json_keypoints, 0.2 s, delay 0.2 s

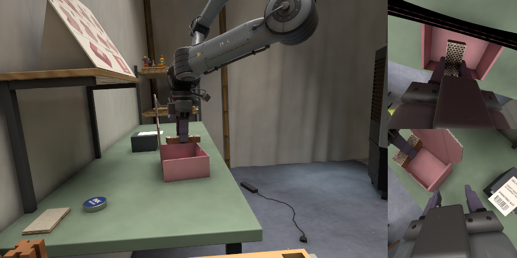R 331 -199 157, 40 49 -77, 79 -61 1, 60. L 335 23 115, 5 2 -100, 10 -99 -1, 35. Base. Camera 396 766 268, -13 -98 -17, -99 14 -6
{"right": {"points": [283.3, -258.2, 250.3, 299.1, -174.4, 156.9, 362.4, -223.4, 157.9]}, "left": {"points": [328.5, 21.0, 235.2, 337.7, -4.7, 115.1, 332.2, 50.4, 115.6]}, "base": [0.0, 0.0, 0.000]}

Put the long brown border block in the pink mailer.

{"right": {"points": [283.2, -257.2, 250.0, 298.8, -173.2, 156.8, 362.1, -222.1, 157.6]}, "left": {"points": [338.7, 11.6, 232.0, 340.8, -12.4, 111.8, 338.2, 36.9, 112.1]}, "base": [-0.1, 0.0, 0.000]}
